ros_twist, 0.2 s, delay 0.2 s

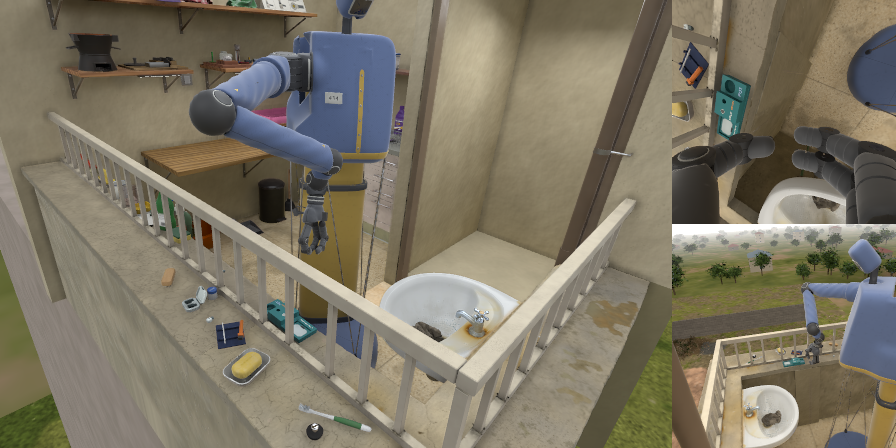R 473 -144 967, 33 -7 -94, -79 52 -32, 20, tips 0 -22 158, 15 21 160, -15 21 160. Base. Camera 1724 -235 1693, -89 12 -43, 11 99 5

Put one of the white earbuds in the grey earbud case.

twist: {linear: {x: -0.060, y: -0.174, z: -0.031}, angular: {x: -0.39, y: 0.22, z: 0.59}}
gripper: {position: 0.020}
thumb: {thumb_x: 0.000, thumb_y: 0.000, thumb_z: 0.000}
index: {index_x: 0.000, index_y: 0.000, index_z: 0.000}
middle: {middle_x: 0.000, middle_y: 0.000, middle_z: 0.000}
cmd_vel: {linear: {x: 0.000, y: 0.000}, angular: {z: 0.00}}
